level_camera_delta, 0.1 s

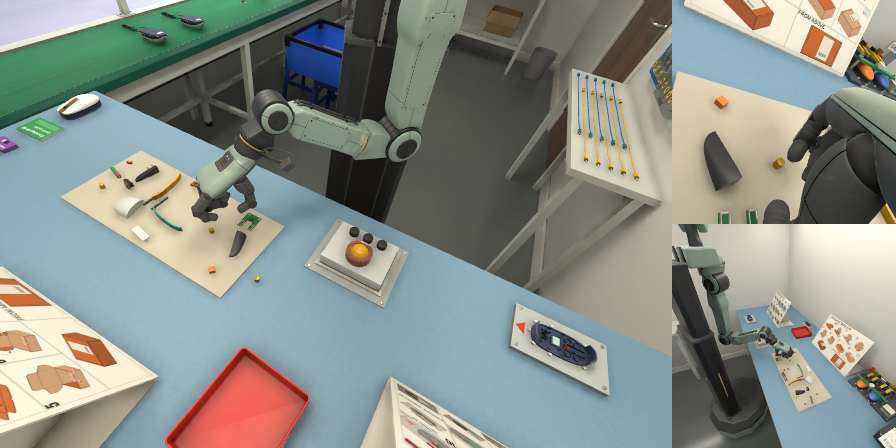R -189 576 484, -3 100 -3, -85 -4 -52, 27, tips 22 24 129, 22 88 130, 8 53 89, -14 49 80. Base. Camera 621, 9 76 64, 99 -11 0

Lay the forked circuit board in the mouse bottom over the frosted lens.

R510501505501528500501t500500500i500500500m500500499r500500500 B500500500
